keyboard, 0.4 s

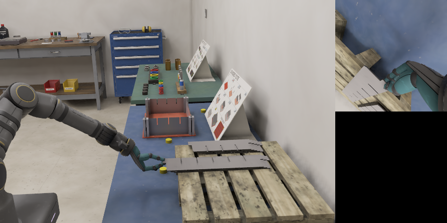R -39 557 1103, 100 0 2, 0 100 0, 0, tips 13 33 104, 20 43 105, 6 44 105. Base. Camera 1444, -1 32 95, 100 3 0

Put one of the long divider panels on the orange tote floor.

> a9 thumb -1 -7 3 index 1 5 2 middle 1 4 2
